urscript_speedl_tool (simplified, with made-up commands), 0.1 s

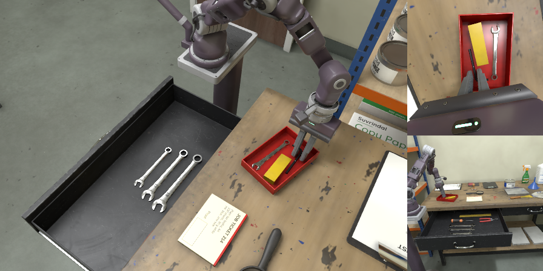R 265 799 530, -11 98 -14, -79 0 61, 14. Camera 972, 0 80 59, 100 0 0

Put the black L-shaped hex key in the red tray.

speedl(in_tool([0.007, 0.000, -0.049, 0.00, 0.00, 0.00]), a=5)
rq_move(206)
